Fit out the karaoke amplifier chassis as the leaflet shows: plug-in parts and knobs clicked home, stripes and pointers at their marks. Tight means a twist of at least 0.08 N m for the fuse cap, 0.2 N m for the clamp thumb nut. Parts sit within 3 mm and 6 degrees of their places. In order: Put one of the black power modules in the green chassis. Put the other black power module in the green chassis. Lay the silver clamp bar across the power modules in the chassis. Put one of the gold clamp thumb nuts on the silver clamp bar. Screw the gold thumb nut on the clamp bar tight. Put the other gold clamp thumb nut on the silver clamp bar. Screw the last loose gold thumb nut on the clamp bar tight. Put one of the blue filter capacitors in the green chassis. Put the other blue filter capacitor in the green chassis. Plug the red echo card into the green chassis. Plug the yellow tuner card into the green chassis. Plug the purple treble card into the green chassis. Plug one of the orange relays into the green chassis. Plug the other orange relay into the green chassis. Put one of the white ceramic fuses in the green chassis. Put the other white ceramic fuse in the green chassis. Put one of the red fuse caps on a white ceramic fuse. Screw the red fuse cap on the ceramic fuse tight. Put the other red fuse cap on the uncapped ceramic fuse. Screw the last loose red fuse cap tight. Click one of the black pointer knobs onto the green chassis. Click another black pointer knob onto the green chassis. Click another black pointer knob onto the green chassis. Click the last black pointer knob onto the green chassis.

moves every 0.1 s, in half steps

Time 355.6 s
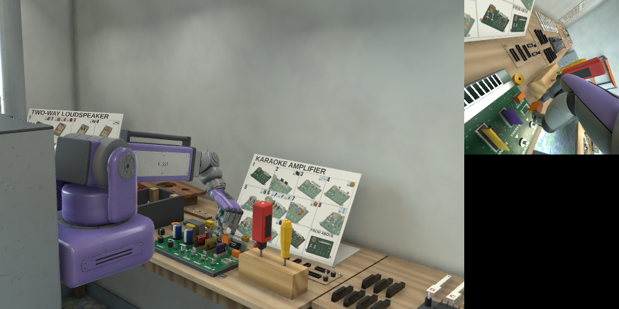C512 R501640617482595476581500441001t516532622i516564623m507533570r492529565l483531556e472585622

R506558456496536500500
R503548484498518500500
R502528496
R502510498500502502500
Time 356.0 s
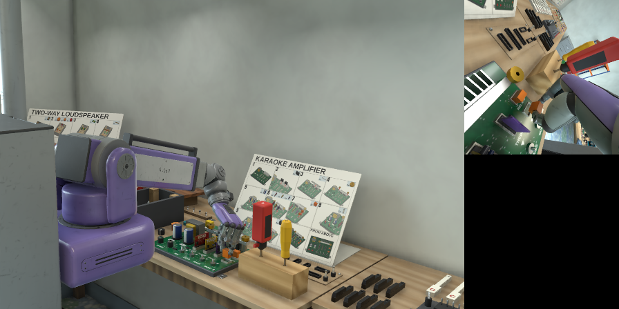C512 R501649614480595477573499432001t516532622i516564623m507533570r492529565l483531556e477593621

R500504498
hold
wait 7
R502500500
hold
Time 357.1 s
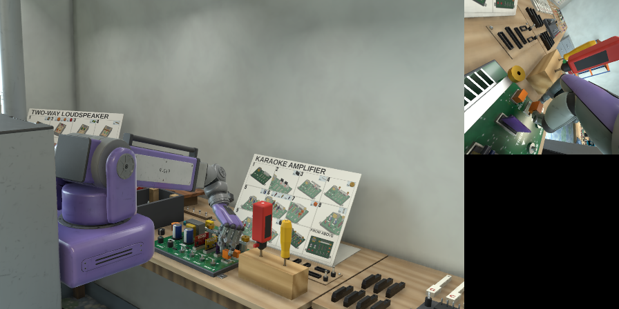C512 R501649614479595477573500431001t516532622i516564623m507533570r492529565l483531556e477593621

hold
hold
R500502498500502498500
R500504498500504498500
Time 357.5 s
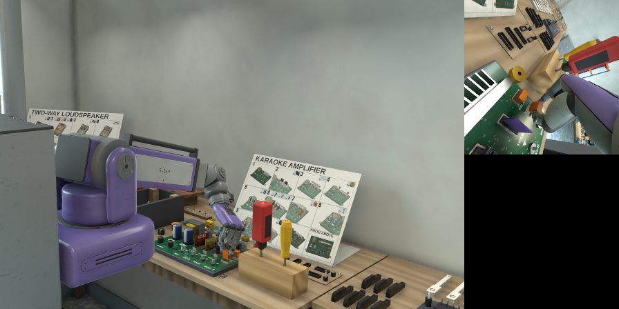C512 R501650614479595477572499431001t516532622i516564623m507533570r492529565l483531556e477594621

R500504500500504498500
R500506498
R500508498
R500508498
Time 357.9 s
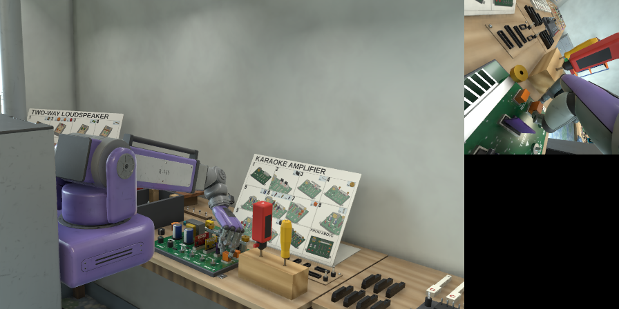C512 R501651614480595478571499430001t516532622i516564623m507533570r492529565l483531556e477595621

hold
R500502498
hold
hold
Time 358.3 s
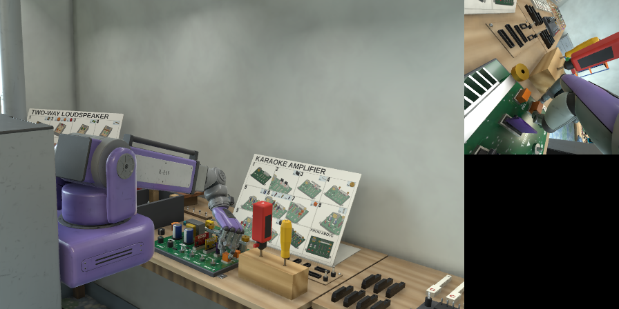C512 R501652614480595478571499430001t516532622i516564623m507533570r492529565l483531556e477596621

hold
Rt504520492i502481495l500500501
R500502500t505528487i504472490
R500506500t505529486
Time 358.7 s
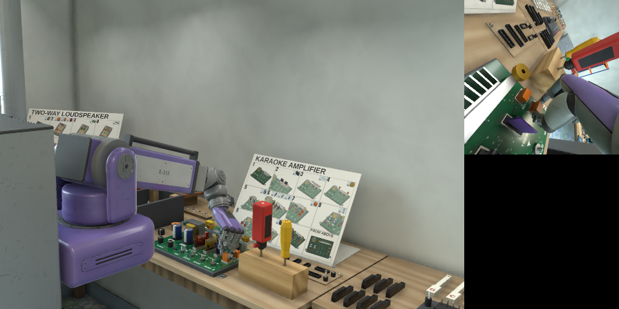C512 R501652614479595478571499430001t516532622i516563622m507533570r492529564l483531557e477596622

R500510498t504531485i505471489
R502512498t505530486
R502516498
R502520498
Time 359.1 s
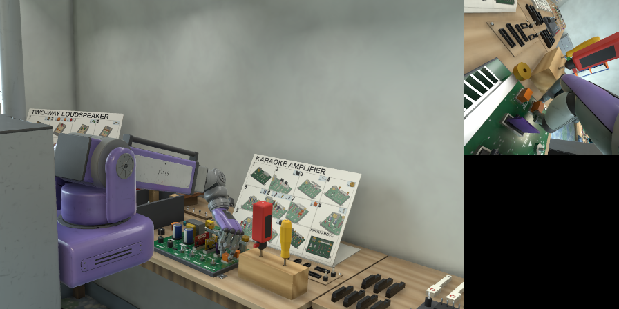C512 R501653614480595478571499430000t515533621i516564622m507533570r492529564l483531557e477597622

R500524498t504529487i506469489
hold
hold
R500510498t503522491i504476492
R500500498t501508498i501492499r500500499
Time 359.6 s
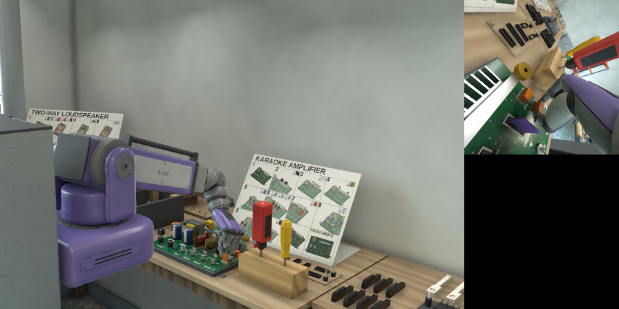C512 R501653614480595478571499430000t514533621i515564622m507533570r492529564l483531557e477597622

R500496498t500499500i500501500r500500501l501500500
R500494498r499500500l500500499
R500494498i500501500r500500499l499500500
R502488498t500500499r500500499l500500501
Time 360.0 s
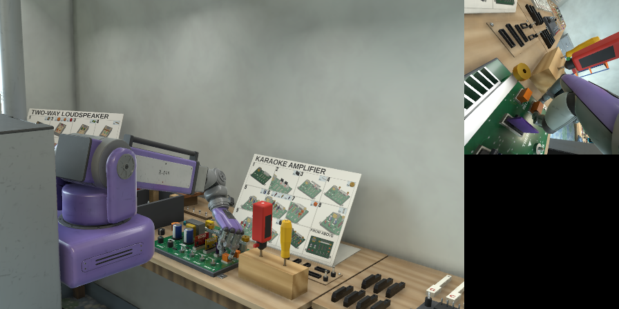C512 R501652614479595478571499430003t515531622i515566623m507533570r492529565l482531556e477596622

R502470498500496500500t500498499i500502500l500500501
R508450500500488500500t500494500i500505500m500500504r500500503l500500502
R532438505500474500500m500501506l500500508
R562438512500462500500t500497501i499502500m499502511r499501509
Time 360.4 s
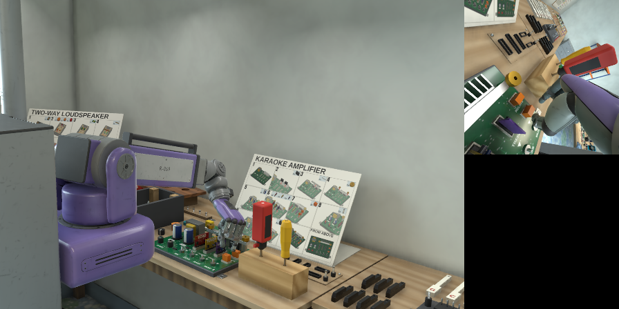C512 R503644615481595476577499436010t514526621i515570623m507533574r492529567l482530559e477589621

R585454517500454500500m500501506l500501508
R597472518500452500500i500499500m500500507r500501504l500501504
R599486518500452500500m500501505r500501503
R589494517500458498500r500501503l500501502
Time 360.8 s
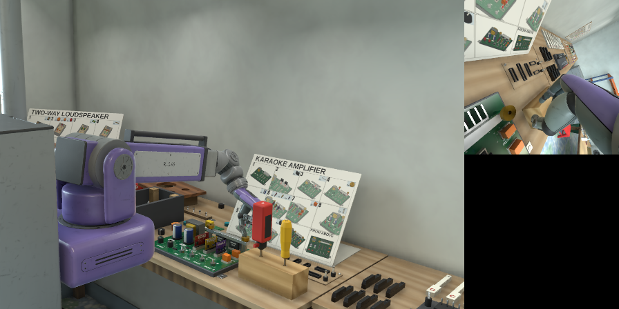C512 R519637618488595471592500460011t514526622i515570623m507534582r492530574l482531566e486584619

R556498510502474498500t501500500m499501503l500501502
R524498503m500501502r500501503l500501504
Rm500501502
R500500498500498498500
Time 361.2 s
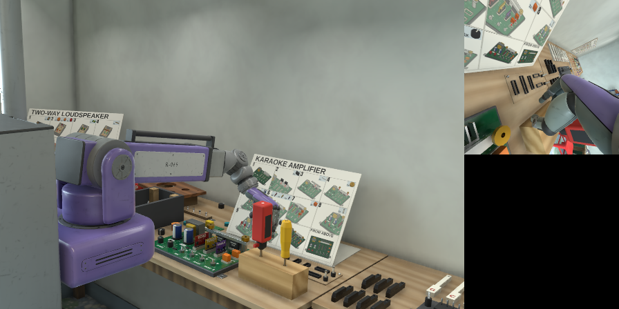C512 R529637620492595470597500474012t515526622i515569623m507535586r492531578l482532569e491583619

hold
hold
hold
Rt505505500i503496500m499495496r500496494l501497495
Ri504494500m499496492r500497493
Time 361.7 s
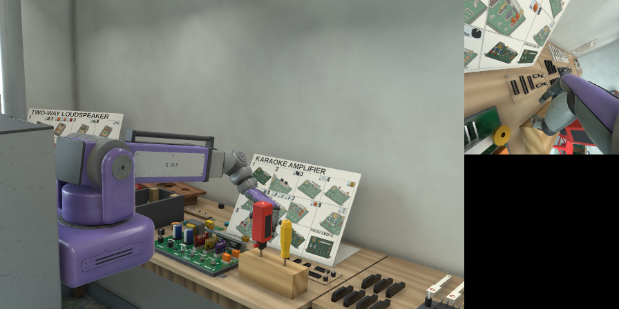C512 R529637620493595470597499475010t516527622i516569623m506535586r492530577l482532569e490584618

Rm499496491r500497493l501498495
Ri503498500m500497491r500498494l501499498
hold
Rm500498497
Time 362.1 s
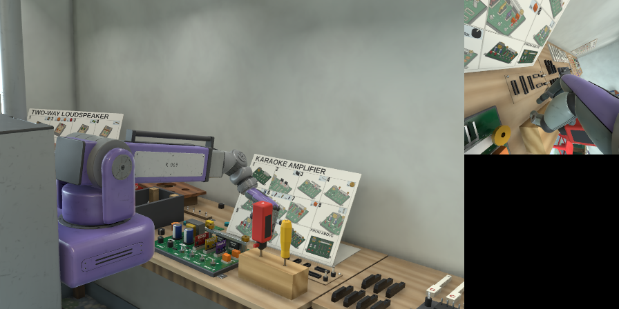C512 R529637620493595470597499475001t520531622i520564623m506530575r492527571l482529563e490584618

R500498498r500499498
hold
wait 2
R510488502500490500500
R524478505500476500500
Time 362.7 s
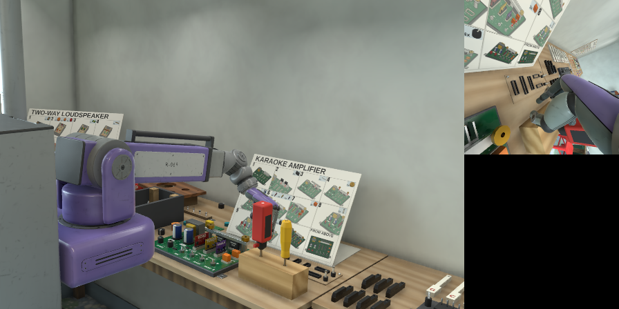C512 R530636620494595470597499477001t520531622i521564623m506529574r492526570l482529563e490583618

R548480510500456500500
R570488513502440500500
R582494511502430500500
R584496507502426500500
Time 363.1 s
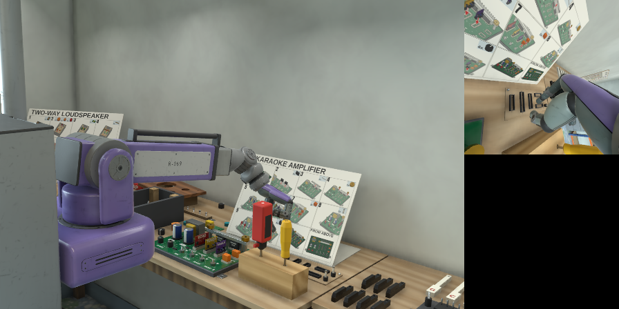C512 R542633623504595469599500515001t520531622i521564623m506529574r492526570l482529563e497580612

R580498499502426498500
R578498489502426498500
R575500477502424498500
R571498467502424498500
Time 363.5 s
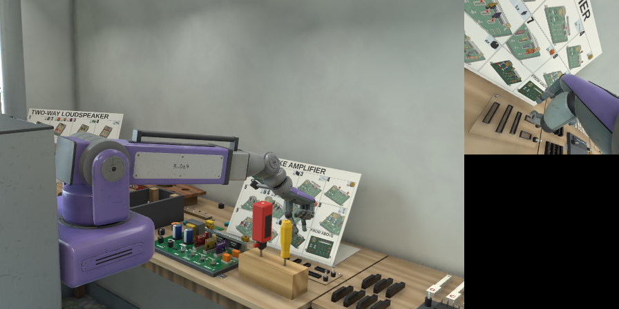C512 R558633622518595475579501561001t520531622i521564623m506529574r492526570l482529563e510580599

R568498454502426498500
R564498444502426500500
R562498434502426500500
R559498428502426500500
